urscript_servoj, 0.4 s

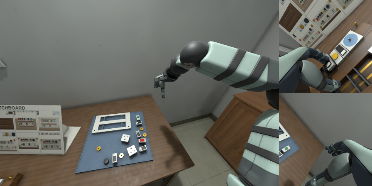R joints 152 40 57 99 71 -17 -33, 511 -231 1128, 0 0 -100, 100 0 0, 81, tips 13 -10 103, 18 89 104, 3 90 105, -11 90 102. L joints 124 87 60 47 70 -20 -130, 364 674 869, -9 0 -100, -99 6 9, 54, tips 12 -6 105, 20 -72 106, 5 -73 106, -8 -34 55. Torso joints 664. Base. Camera 137 -21 1413, 78 -21 -58, -26 -97 0
servoj([2.6611, 0.6937, 0.9973, 1.7316, 1.2422, -0.2885, -0.5826]) # right
rq_move(0) # right
set_thumb([0.013, -0.010, 0.103]) # right
set_index([0.018, 0.089, 0.104]) # right
set_middle([0.003, 0.090, 0.105]) # right
set_ring([-0.011, 0.090, 0.102]) # right
servoj([2.1677, 1.5184, 1.0415, 0.8123, 1.2254, -0.3551, -2.2702]) # left
rq_move(83) # left
set_thumb([0.012, -0.006, 0.105]) # left
set_index([0.020, -0.072, 0.106]) # left
set_middle([0.005, -0.073, 0.106]) # left
set_ring([-0.008, -0.034, 0.055]) # left
set_torso([0.664])
set_base([0.000, 0.000, 0.0000])

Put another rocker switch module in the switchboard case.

servoj([2.6549, 0.6820, 0.9976, 1.7221, 1.2402, -0.2898, -0.5815]) # right
servoj([2.0689, 1.5164, 0.9732, 0.8346, 1.0828, -0.4411, -2.1916]) # left
rq_move(81) # left
set_thumb([0.012, -0.005, 0.105]) # left
set_index([0.020, -0.073, 0.106]) # left
set_base([0.000, 0.000, -0.0001])
